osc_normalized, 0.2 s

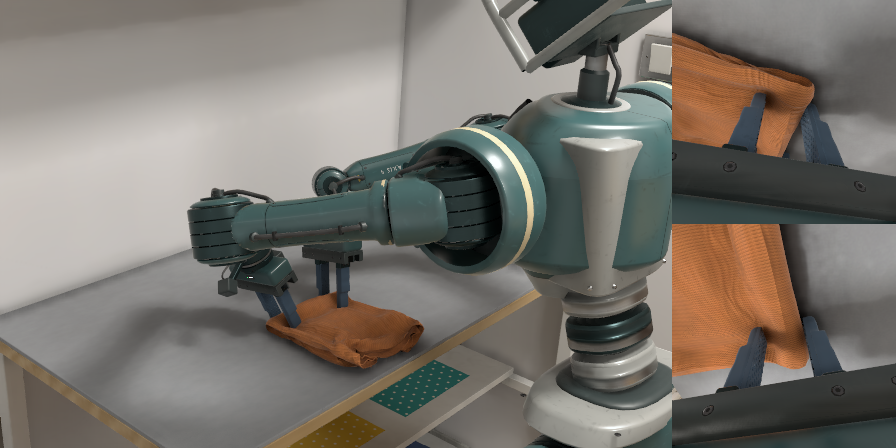R 478 22 799, -22 12 -97, 98 2 -21, 37. L 475 140 801, -20 -37 -91, 98 2 -22, 36. Base. Camera -601 1075 1545, 67 -65 -37, -69 -73 4

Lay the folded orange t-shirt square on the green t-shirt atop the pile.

[0.008, 0.004, 0.000, -0.011, 0.012, 0.001, 0.53, 0.007, 0.003, -0.001, 0.005, 0.015, 0.000, 0.53, 0.000, 0.000, 0.000]
